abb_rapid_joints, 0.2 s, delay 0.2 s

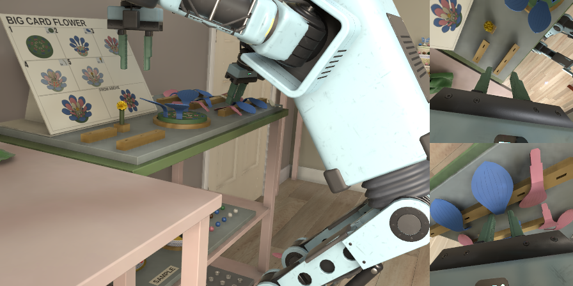R joints 126 58 -101 140 65 -86 -82, 421 -239 850, 34 -9 -93, 25 97 0, 28. L joints 153 63 -103 122 -70 95 -10, 414 290 991, 0 0 -100, -93 -38 1, 40. Torso joints 342. Base. Camera -219 1121 1085, 44 -86 -25, -88 -47 5
T_ROB_R: MoveAbsJ [125.6,58.1,-101.0,139.7,64.8,-85.9,-82.1], vmax, fine, tool0;
T_ROB_R: g_MoveTo 28.0;
T_ROB_L: MoveAbsJ [152.7,63.0,-102.8,121.7,-69.9,95.4,-9.5], vmax, fine, tool0;
T_ROB_L: g_MoveTo 40.3;
Set_torso [341.9];
Set_base [0.0,0.0,0.0];

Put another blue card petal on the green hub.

T_ROB_R: MoveAbsJ [126.5,57.9,-102.1,139.7,64.8,-85.4,-81.8], vmax, fine, tool0;
T_ROB_R: g_MoveTo 25.0;
T_ROB_L: MoveAbsJ [152.6,63.0,-102.9,121.8,-70.0,95.3,-9.5], vmax, fine, tool0;
Set_torso [342.9];
Set_base [-0.2,0.2,0.0];
